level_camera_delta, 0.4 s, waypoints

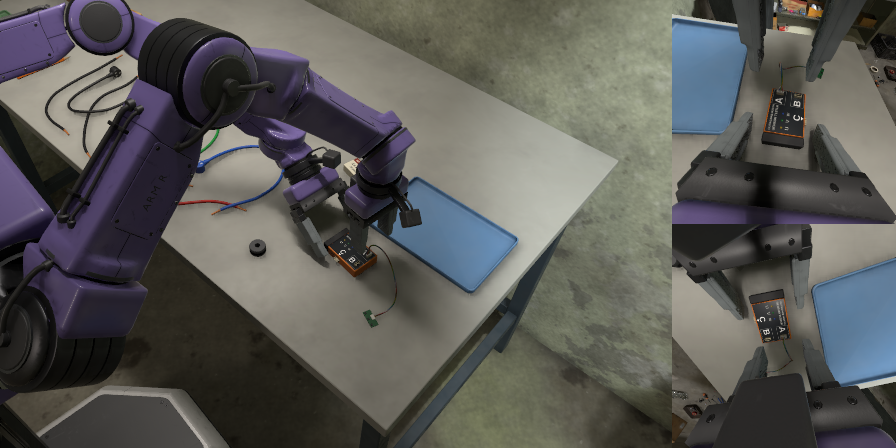R 78 785 634, 0 100 0, 76 0 66, 51. L 26 840 673, 50 64 -58, -76 0 -65, 84. Camera 1666, 2 77 64, 100 -2 0

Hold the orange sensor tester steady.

R500500500 L501501500500500500460
